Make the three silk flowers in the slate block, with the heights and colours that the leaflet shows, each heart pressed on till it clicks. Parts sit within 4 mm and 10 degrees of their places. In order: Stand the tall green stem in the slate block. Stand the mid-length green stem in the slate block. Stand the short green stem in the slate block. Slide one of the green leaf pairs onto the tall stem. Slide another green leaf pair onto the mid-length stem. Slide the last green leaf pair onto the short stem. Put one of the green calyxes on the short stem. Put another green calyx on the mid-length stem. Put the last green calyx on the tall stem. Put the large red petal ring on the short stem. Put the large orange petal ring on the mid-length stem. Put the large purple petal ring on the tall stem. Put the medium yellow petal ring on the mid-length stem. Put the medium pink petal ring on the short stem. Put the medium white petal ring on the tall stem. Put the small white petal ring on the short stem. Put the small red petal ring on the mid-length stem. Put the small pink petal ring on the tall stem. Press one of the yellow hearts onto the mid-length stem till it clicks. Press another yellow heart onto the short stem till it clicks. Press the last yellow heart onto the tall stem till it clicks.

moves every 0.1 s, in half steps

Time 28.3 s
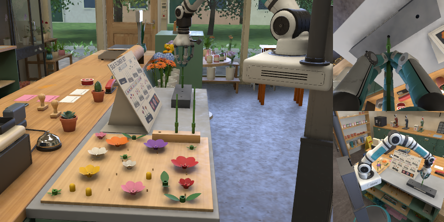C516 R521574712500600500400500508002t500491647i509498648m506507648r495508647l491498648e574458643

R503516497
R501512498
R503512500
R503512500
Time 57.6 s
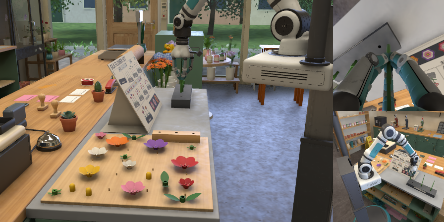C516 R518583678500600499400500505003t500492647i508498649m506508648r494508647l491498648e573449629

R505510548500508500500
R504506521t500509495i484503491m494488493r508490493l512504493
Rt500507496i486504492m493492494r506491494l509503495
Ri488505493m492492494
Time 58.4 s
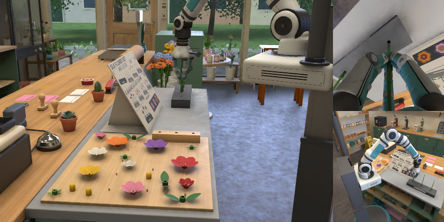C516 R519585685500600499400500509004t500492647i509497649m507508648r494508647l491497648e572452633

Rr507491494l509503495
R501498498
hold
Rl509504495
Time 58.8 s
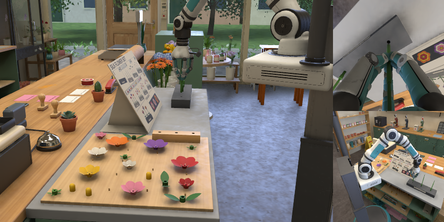C516 R519585684500600499400500509003t500492647i509498649m506508648r494508647l491497648e572452633

hold
hold
Rm492490493
Rt500508496
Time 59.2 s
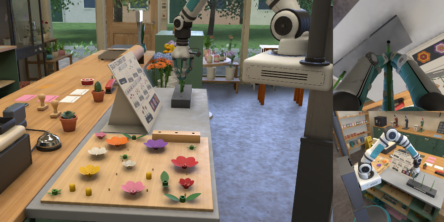C516 R519585684500600499400500509003t500492647i509498649m506508648r494508647l491497648e572452633

hold
hold
R503504500l508505495
R504510498
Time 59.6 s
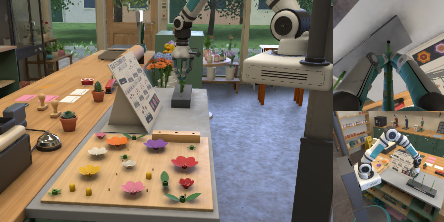C516 R519585684500600499400500509003t500492647i509498649m506508648r493508648l491497648e572452633

R504514498
R504516498m492489492
R503516500l508504495
R503514500
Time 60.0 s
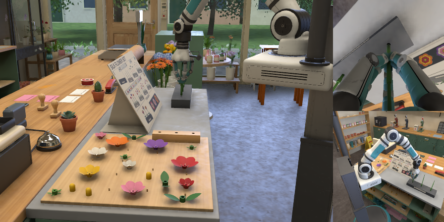C516 R519589684500600499400500509003t500492647i508498649m506508648r493508648l491498648e570454634

R501512498
R501512498r508491493
R500514500
R502518501
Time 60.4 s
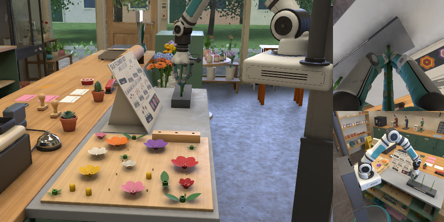C516 R519592684500600499400500509003t500492647i508498649m506508648r493508648l491497648e569455635

R503522500
R503522500
R503518500502500501500
R503514500
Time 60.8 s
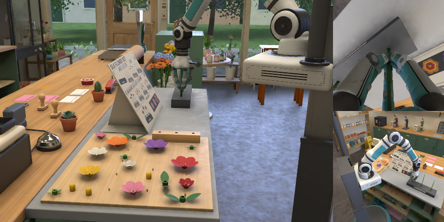C516 R519597684500600500400500509003t500492647i508498649m506508648r494508647l491497648e567458637

R501508498m491489492r508492494
R501506498i487504492
Rt500509495i485504491m490488491r509491493l509504494
Rt500510494i484504490m489487490r509490492l510505494
Ri483505490m489486489l511505493
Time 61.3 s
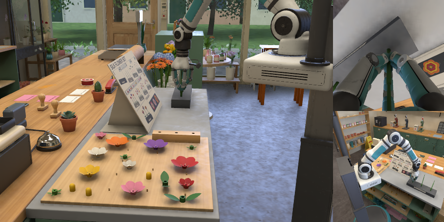C516 R519598684500600500400500509003t500492647i508498649m506508648r494508647l491497648e567458637

Ri484505490
Ri489503494m491488491l506504497
Rt500497501i501499500m497497497r502500499l496500502
Rt500468508i539486507m516522507r485522507l457487508
Rt500440506i581472496m536549505r468546506l419474497
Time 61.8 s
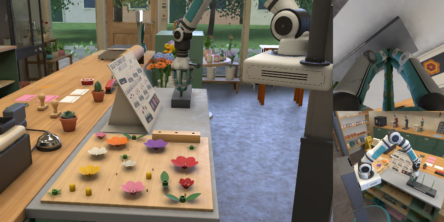C516 R519598684500600500400500509028t500476653i525492654m512516651r488517651l472492654e567459637

Rt500428498i594469482m540555501r458558500l408469481
Rt500453495i571477475m534547493r467544495l432477475
Rt500476494i537488478l465488480
R504504498t500489496m510514495r490513495l485495488
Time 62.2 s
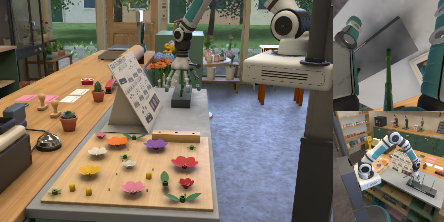C516 R519598684500600500400500509153t500416649i609465633m550570648r451568649l391465633e567458637

Rt500493497i506498494
R504500498t500501498i503499497m501500499r498502498
R504482498t500509499m497496499r502497499
R504456498t500512499m495493499r505494499
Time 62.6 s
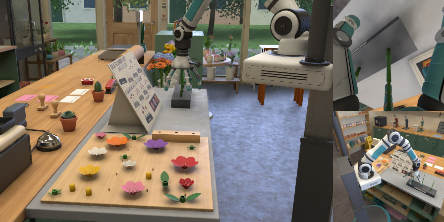C516 R519595684500600500400500509153t500418647i613463629m550569647r449569647l388464629e568458637

R503424500t500511499m494492499r506492499
R503402500t500508500m494492500r506492500
R503394500t500505500m494492500r506492500
R501394498t500504500m494491500r506491500
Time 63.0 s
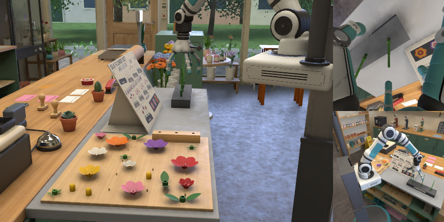C516 R519575684499600500400499509130t500428647i613463629m543559647r457559647l388464629e575448630

R503386490498504499500t500504500m494491500r507491500
R505380475498508499500t500505500m493491500r507491500
R509386448500512500500t500506500m493491500r507491500
R513398423500514500500t500507500m493490500r507490500
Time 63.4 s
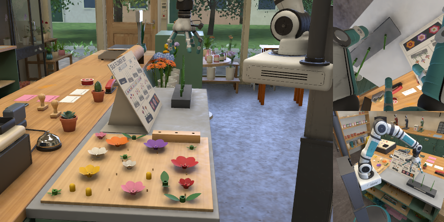C516 R520550676499600501401499516108t500434647i613463629m535549647r465549647l387464629e585439618

R518414401498514499500t500508500m493490500r507490500
R518432389498516499500t500508500m493490500r507490500
R519450379498518499500t500508500m493490500r507490500
R520464374497520500500t500508500m493490500r507490500
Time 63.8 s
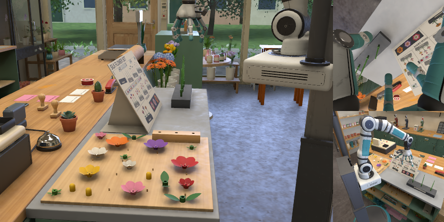C516 R524537651500600501404500528083t500444647i613463629m527537647r473537647l387464629e599431602

R519474371497520500500t500509500m493490500r507490500
R519482369498522499500t500510500m493490500r507490500
R518490367498524499500t500511500m493490500r507491500
R518496367497524500500t500511500m493490500r507490500
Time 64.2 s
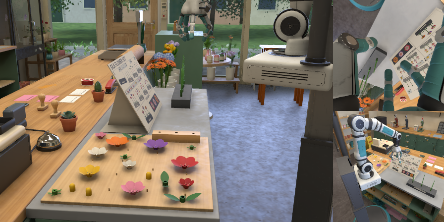C516 R527533623500600501410499544056t500456647i613463629m519526647r481526647l387463629e613430591

R516500369497524500500t500511500m493490500r507490500
R516506369497526500500t500511500m497496500r503495500
R516510369497526500500t500512500m496496500r503495500
R515514368497526500500t500512500r502497500
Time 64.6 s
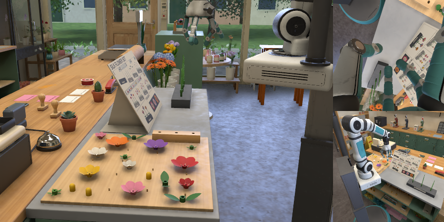C516 R530535594500600501420499560035t500470647i613463629m514519647r486519647l387463629e623430591

R514518369497528500500t500507500m499499499r501499499
R511520370497528500500t500507496i498501502m495492496r506493496l502500502
R511522370496528499500t500501500i500500501m500499500r501500500l499500500
R511526370496528499500t500501500r500501500
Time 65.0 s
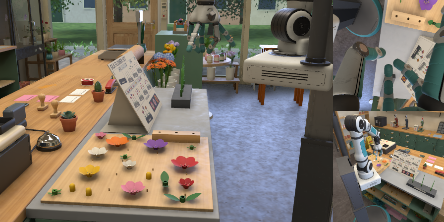C516 R533539566500600501435499576024t500477645i613463629m511515646r489515646l387463629e620430593

R508530370497528500500t500508497i498501502m497496497r503495497l502501502
R507532371497528500500t500519490i495501504m490487491r510486491l506502505
R507536371497528500500t500520488i493502506m489485489r511484489
R505538373497528500500t500492505i504499496m504506504r496506504l498499498
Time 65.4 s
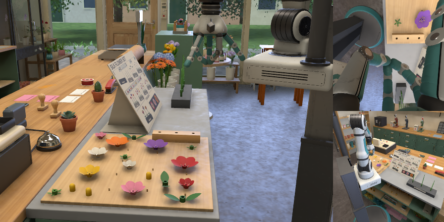C516 R534546538500600501452499588000t500494637i605466636m506505640r494505640l392465633e608430587

R504540372496526502500t500486509i508498493
R503544373496526502500
R501548375497526500500
R497552377497526500500i502499498
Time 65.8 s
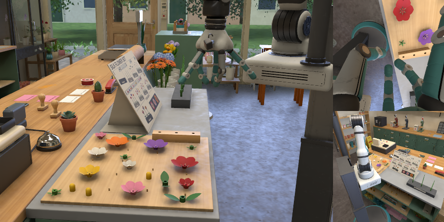C516 R534556511500600501470499595025t500479647i613464629m512517647r488516647l388463629e595434572

R494556377497524500500
R492558380497522500500
R488562382497522500500
R484568386497522500500
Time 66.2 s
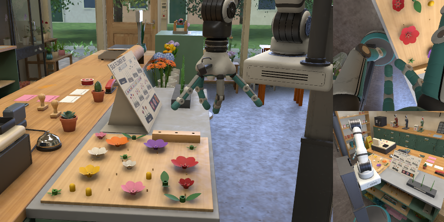C516 R532568485500600501486499599026t500479647i613463629m512517647r488517647l388463629e584444553

R479576390497520500500
R474580396497518500500
R465588407499516502500
R456594418497516503500
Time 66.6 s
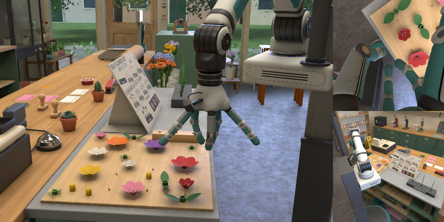C516 R525586463500600502499498600026t500479647i613463629m512517647r488517647l388463629e574463534

R447598439496514502500
R443592462497510500500
R453572482497508500500
R468548495
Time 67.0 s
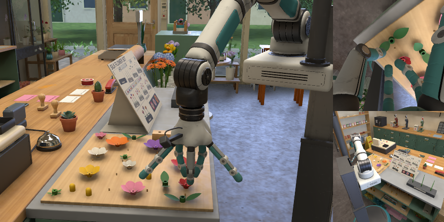C516 R515601455501600501506499600026t500479647i613463629m512517647r488517647l388463629e566483525

R484522500
hold
R500500503
hold
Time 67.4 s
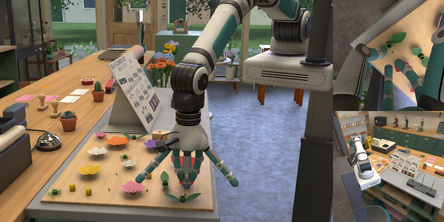C516 R513604455500600500507500600026t500479647i613463629m512517647r488517647l388463629e565486525

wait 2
R502500504
hold
R500498503
hold
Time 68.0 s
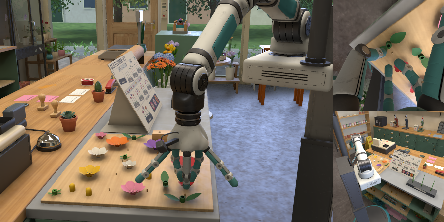C516 R513605455500600500507500600026t500479647i613463629m512517647r488517647l388463629e564486525

hold
hold
R498502499
R495504493
R494508492
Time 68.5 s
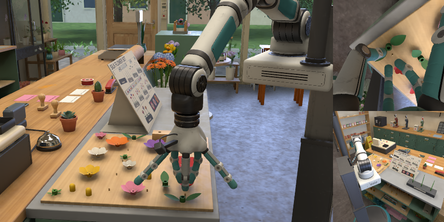C516 R512605454500600500507500600026t500479647i613463629m512517647r488517647l388463629e564488524

R494510492
R494512495
R495514496
R500522500
